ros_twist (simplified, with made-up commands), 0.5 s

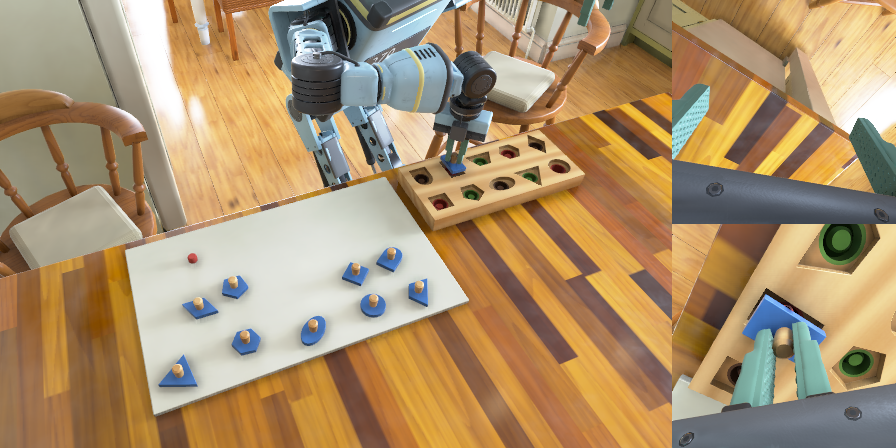R 476 -199 73, -1 0 -100, 91 42 -1, 15. L 487 291 246, 0 0 -100, 0 100 0, 110. Base. Camera 951 -1018 853, -49 46 -74, 69 73 0

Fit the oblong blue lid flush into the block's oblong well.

right_twist: {linear: {x: 0.000, y: 0.001, z: -0.028}, angular: {x: 0.00, y: 0.00, z: 0.00}}
right_gripper: {position: 0.008}
left_twist: {linear: {x: 0.000, y: 0.000, z: 0.000}, angular: {x: 0.00, y: 0.00, z: 0.00}}
left_gripper: {position: 0.110}
cmd_vel: {linear: {x: 0.000, y: 0.000}, angular: {z: 0.000}}
